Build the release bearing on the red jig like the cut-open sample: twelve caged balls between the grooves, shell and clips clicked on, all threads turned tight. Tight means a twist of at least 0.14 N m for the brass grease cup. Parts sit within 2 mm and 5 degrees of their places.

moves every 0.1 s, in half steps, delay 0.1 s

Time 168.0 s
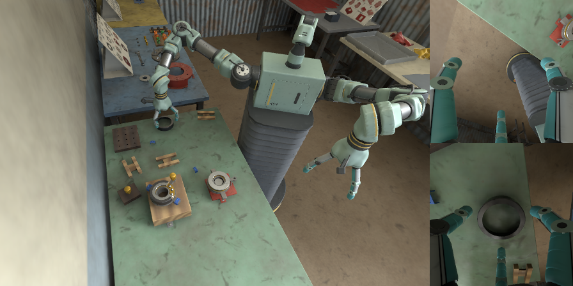C549 R449723483500600500547500588111t500436647i555532647m445532647e472633543 L604650354500600500401500516142t500582647i571459647m429459647e659608395

R504530502e489520491
R502514502
hold
hold
hold
Rt500508500i497498500m504497500
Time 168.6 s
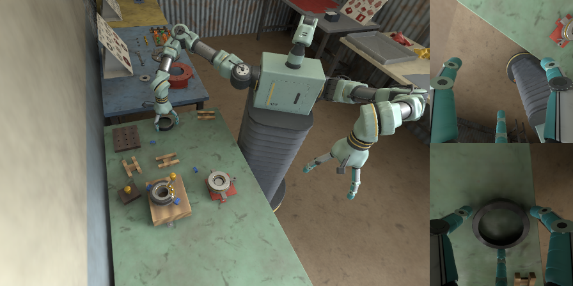C549 R449728483500600500547500588111t500436647i555532647m445532647e470636542 L604650354500600500401500516142t500582647i571459647m429459647e659608395

hold
Rt500506500i497498500m504497500
Rt500496500i497498500m504498500
Ri496498500m505498500
Rt500496500m505498500
Ri496498500m504498500
Rt500505500i496498500m504497500
Rt500516500i483490499m517490499
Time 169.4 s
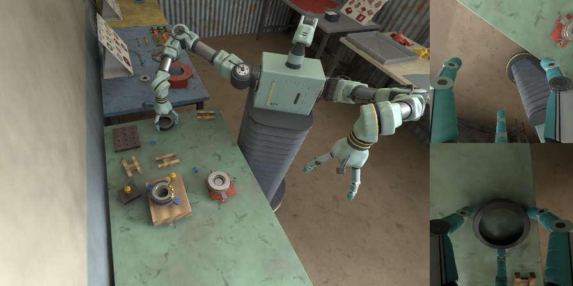C549 R449728483500600500547500588101t500438647i550529647m452528647e470636542 L604650354500600500401500516142t500582647i571459647m429459647e659608395

Rt500527498i469483495m531483494
Rt500532495i460477489m540478488
hold
R504488500
R506474496
R519460479
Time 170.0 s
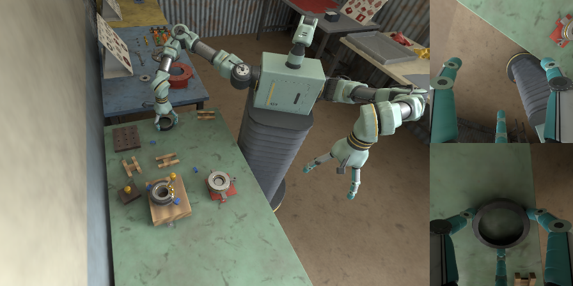C549 R449728483500600500547500588093t500444647i548527647m454526647e470636542 L604650354500600500401500516142t500582647i571459647m429459647e659608395

R537454453
R559456424
R576462401
R587468388e449530421
R590470382e444542406
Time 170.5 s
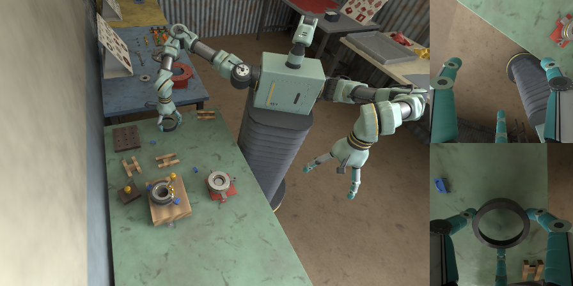C549 R456721473500600500547500588093t500444647i548527647m454526647e467635537 L604650354500600500401500516142t500582647i571459647m429459647e659608395

R592472380e441554392
R594472379e442564378
R594472377
R594472377i460478489
R594472377
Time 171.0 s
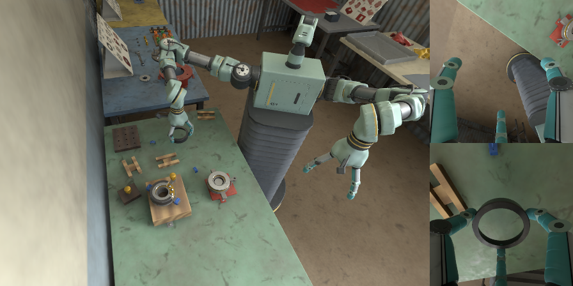C549 R473716450500600500547500588093t500444647i548527647m454526647e457645517 L604650354500600500401500516142t500582647i571459647m429459647e660608395

R594472377
R594472377
R594470379
R596472379
R596472379
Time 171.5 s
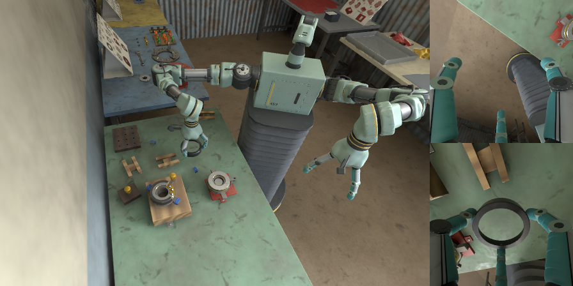C549 R490712426500600500547500588093t500444647i548528647m454526647e453658485 L604650354500600500401500516142t500582647i571459647m429459647e660608395

R596476377
R596480377
R594486379
R592492382
R581498396
